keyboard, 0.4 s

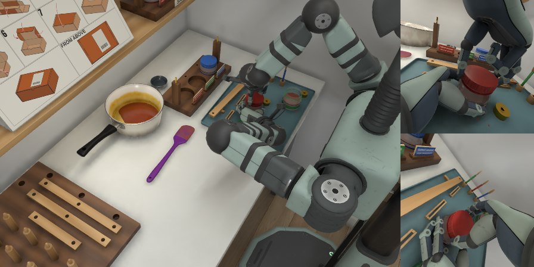R 224 901 956, 3 100 -1, 55 -1 84, 56, tips 12 5 105, 20 73 105, 5 73 105, -8 35 48. L 221 946 954, 25 40 88, 96 1 -27, 62, tips 12 -1 105, 20 -77 108, 5 -73 106, -9 -36 46. Base. Camera 971, 3 76 65, 100 -3 0

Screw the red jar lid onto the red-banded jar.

R> s1 e18 x15 ring -1 1 -1 L> x15 thumb 2 0 0 index -1 -1 0
